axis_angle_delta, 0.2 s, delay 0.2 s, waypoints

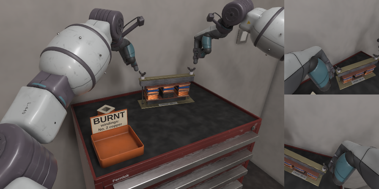R 1002 -163 193, 2 20 -98, 100 -1 2, 0, tips 29 55 100, 26 59 153, 8 55 93. L 985 128 189, 3 -40 -92, -100 1 -4, 0, tips 30 -54 100, 26 -60 154, 8 -55 94. Camera 235 292 455, 86 -23 -45, -25 -97 0

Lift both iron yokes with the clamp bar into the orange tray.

right position: -2.2 -1.7 -0.6; rotation: 1.00 -0.05 0.02 12.7; thumb: 0.0 0.1 0.0; index: -0.1 0.0 0.0; middle: 0.0 0.0 0.0
left position: -0.2 0.4 -0.1; rotation: -0.98 0.19 -0.02 0.9; thumb: 0.0 -0.1 0.0; index: 0.0 -0.1 0.0; middle: 0.0 0.0 0.0
